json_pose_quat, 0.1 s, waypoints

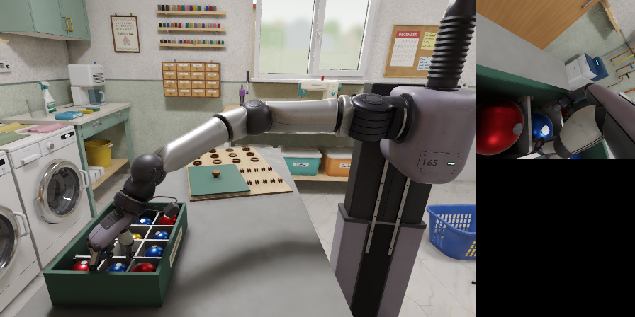R 386 -686 936, -1 -3 -100, 82 -58 1, 31, tips 12 9 105, 13 69 106, 5 36 58, -8 35 51. Base. Camera 760 -390 1315, -93 -13 -34, -14 99 2
{"arm": {"position": [0.386, -0.686, 0.936], "rotation": [0.013, 0.888, 0.460, -0.010], "gripper": 0.031, "thumb": [0.012, 0.009, 0.105], "index": [0.013, 0.069, 0.106], "middle": [0.005, 0.036, 0.058], "ring": [-0.008, 0.035, 0.051]}, "base": [0.000, 0.000, 0.000]}

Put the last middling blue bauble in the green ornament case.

{"arm": {"position": [0.386, -0.686, 0.946], "rotation": [0.013, 0.884, 0.467, -0.011], "gripper": 0.035, "thumb": [0.013, 0.008, 0.105], "index": [0.013, 0.072, 0.106], "middle": [0.005, 0.036, 0.059]}}
